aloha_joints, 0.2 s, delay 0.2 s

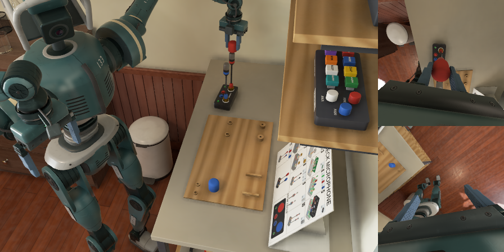R joints -8 131 41 110 -41 98 -138, 321 -265 533, 0 0 -100, 0 -100 0, 110. L joints 29 118 -64 81 -59 66 -121, 207 693 267, 0 0 -100, 100 10 0, 39. Torso joints 498. Base. Camera 931 -518 1152, -46 55 -69, 80 59 -6
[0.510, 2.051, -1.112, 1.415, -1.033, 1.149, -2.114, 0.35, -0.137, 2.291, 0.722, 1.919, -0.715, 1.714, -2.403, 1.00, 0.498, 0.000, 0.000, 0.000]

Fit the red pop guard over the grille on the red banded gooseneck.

[0.507, 2.063, -1.108, 1.456, -1.035, 1.137, -2.085, 0.26, -0.137, 2.291, 0.722, 1.919, -0.715, 1.714, -2.403, 1.00, 0.498, 0.000, 0.000, 0.000]
